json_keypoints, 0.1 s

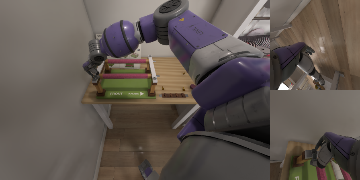R 631 -131 948, 6 -6 -100, 94 34 4, 9, tips 18 29 106, 18 62 108, 6 44 67, -10 42 60. L -195 247 483, -65 -65 -40, 31 -70 64, 96, tips 15 12 123, 21 -106 124, 4 -106 125, -13 -107 122. Base. Head -40 50. Camera 140 -50 1324, 49 -42 -76, -64 -76 0
{"right": {"points": [623.8, -124.2, 1067.1, 617.8, -136.0, 947.0, 644.8, -126.3, 948.1], "thumb": [17.5, 29.3, 106.0], "index": [17.8, 61.8, 108.0], "middle": [6.5, 44.2, 67.4], "ring": [-9.7, 41.8, 60.4]}, "left": {"points": [-118.0, 324.9, 530.7, -177.3, 205.9, 520.5, -213.6, 287.1, 445.9], "thumb": [15.1, 12.1, 123.1], "index": [21.1, -105.7, 124.2], "middle": [4.0, -106.2, 125.3], "ring": [-12.5, -106.9, 121.5]}, "base": [0.0, 0.0, 0.000], "head": [-0.700, 0.868]}

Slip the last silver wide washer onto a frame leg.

{"right": {"points": [623.8, -124.3, 1064.2, 618.8, -135.6, 944.1, 643.7, -126.7, 945.1], "thumb": [16.9, 30.9, 105.0], "index": [18.0, 59.2, 106.6], "middle": [6.5, 44.2, 67.1], "ring": [-9.7, 41.7, 60.0]}, "left": {"points": [-117.9, 324.7, 530.7, -177.4, 205.9, 520.5, -213.6, 287.1, 445.9]}}
